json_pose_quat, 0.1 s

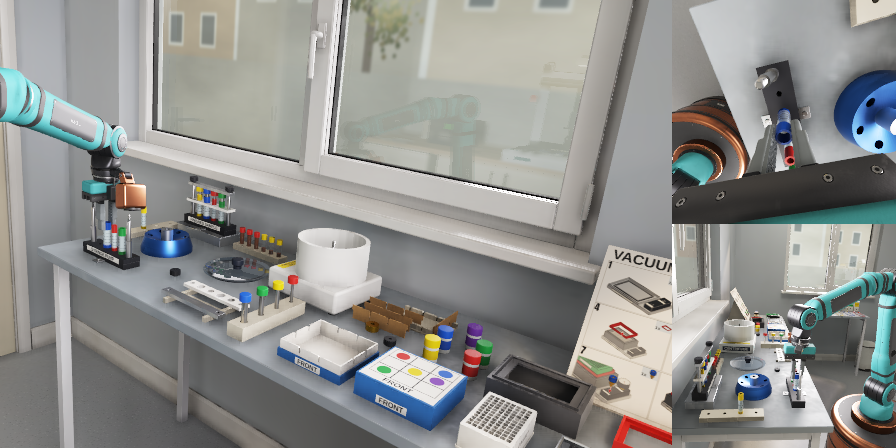R 655 187 91, 0 0 -100, 98 -20 0, 19. Camera -383 -913 533, 89 38 -26, 41 -90 10
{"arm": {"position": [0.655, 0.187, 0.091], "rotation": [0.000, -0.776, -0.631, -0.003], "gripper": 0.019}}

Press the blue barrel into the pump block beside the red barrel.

{"arm": {"rotation": [0.001, -0.776, -0.631, -0.001], "gripper": 0.032}}
